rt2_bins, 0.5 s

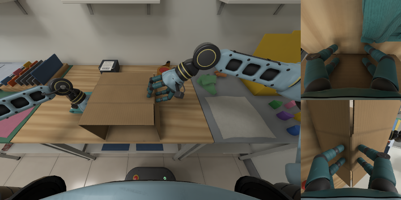R 410 -15 179, 0 64 -76, 0 76 64, 31, tips 18 -23 131, 19 24 131, -19 24 131, -19 -23 131. L 409 248 27, 0 -45 -89, 100 0 0, 60, tips 18 38 131, 19 -38 131, -19 -38 131, -19 38 131. Base. Head 0 52. Camera 128 1 498, 62 0 -78, 0 -100 0

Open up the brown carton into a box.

0 127 145 125 120 128 128 187 128 128 128 128 128 128 128 128 128 128 128 128 129 132 133 101 128 129 117 128 128 128 128 128 128 128 128 129 128 128 128 128 128 128 128 128
